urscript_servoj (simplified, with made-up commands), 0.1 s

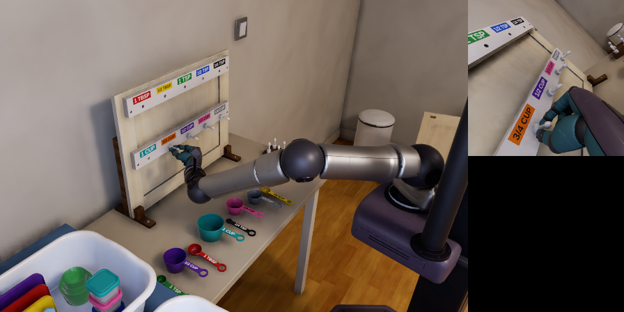R joints -61 78 -41 62 112 -53 43, 729 305 213, 99 15 -2, 15 -99 0, 0, tips 15 37 124, 16 55 126, 7 44 66, -10 42 59, -21 41 53. Torso joints 650. Base. Camera -231 987 904, 60 -60 -52, -70 -71 1
servoj([-1.0644, 1.3654, -0.7213, 1.0822, 1.9603, -0.9291, 0.7434])
rq_move(255)
set_thumb([0.015, 0.037, 0.124])
set_index([0.016, 0.055, 0.126])
set_middle([0.007, 0.044, 0.066])
set_ring([-0.010, 0.042, 0.059])
set_little([-0.021, 0.041, 0.053])
set_torso([0.650])
set_base([0.000, 0.000, 0.0000])

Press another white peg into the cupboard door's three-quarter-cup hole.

servoj([-1.0676, 1.3622, -0.7222, 1.0895, 1.9587, -0.9280, 0.7468])
set_thumb([0.015, 0.042, 0.123])
set_index([0.017, 0.050, 0.124])
set_middle([0.007, 0.044, 0.067])
set_little([-0.021, 0.040, 0.054])
